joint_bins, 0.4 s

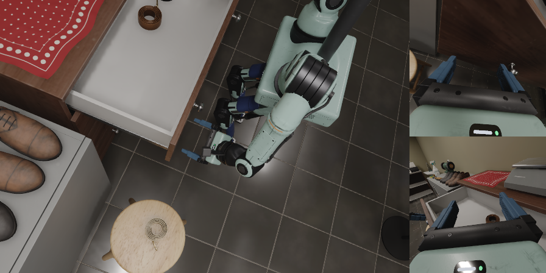R joints -22 1 -13 142 129 50 7, 343 -7 1046, 66 75 -7, 75 -66 4, 94. L joints 76 15 -1 126 75 61 49, 179 453 821, 77 -25 -59, 1 -92 40, 94. Torso joints 271. Camera 203 819 1789, -6 -37 -93, -92 -35 19

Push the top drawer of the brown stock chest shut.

128 128 128 128 128 128 128 255 126 127 129 129 131 126 128 255 128
